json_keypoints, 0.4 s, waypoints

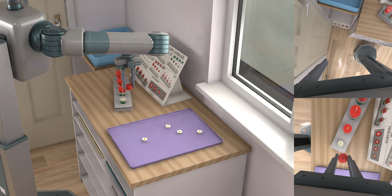R 520 -199 148, 0 0 -100, 91 -41 0, 38. L 384 546 435, 0 0 -100, 0 -100 0, 128. Base. Camera -868 -1659 1238, 63 60 -50, 69 -73 -1
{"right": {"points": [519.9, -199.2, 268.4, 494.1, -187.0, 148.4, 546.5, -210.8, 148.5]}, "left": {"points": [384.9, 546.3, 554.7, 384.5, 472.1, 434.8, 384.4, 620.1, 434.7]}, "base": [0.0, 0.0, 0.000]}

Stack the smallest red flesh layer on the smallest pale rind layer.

{"right": {"points": [512.2, -166.6, 266.0, 488.5, -155.2, 146.1, 535.8, -176.6, 145.9]}, "left": {"points": [384.7, 546.1, 554.8, 384.5, 472.1, 434.8, 384.4, 620.1, 434.7]}, "base": [0.0, 0.2, 0.000]}
